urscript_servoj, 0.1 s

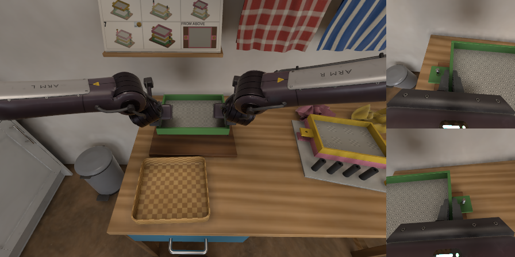R joints 118 29 -126 108 -50 -30 -16, 619 -122 169, 74 -2 -67, -2 -100 1, 8. L joints 105 37 -111 107 -54 -36 -28, 622 122 162, 74 -2 -67, -2 -100 1, 8. Torso joints 685. Base. Head 0 47. Camera 136 0 596, 68 0 -73, 0 -100 0
servoj([2.0572, 0.5122, -2.1983, 1.8793, -0.8797, -0.5266, -0.2819]) # right
rq_move(237) # right
servoj([1.8324, 0.6461, -1.9398, 1.8594, -0.9479, -0.6261, -0.4857]) # left
rq_move(237) # left
set_torso([0.685])
set_base([0.000, 0.000, 0.0000])
set_head([-0.0007, 0.8198])

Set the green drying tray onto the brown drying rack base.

servoj([2.0204, 0.5182, -2.1970, 1.8729, -0.8588, -0.5578, -0.3030]) # right
rq_move(255) # right
servoj([1.8083, 0.6402, -1.9544, 1.8504, -0.9196, -0.6481, -0.4974]) # left
rq_move(255) # left
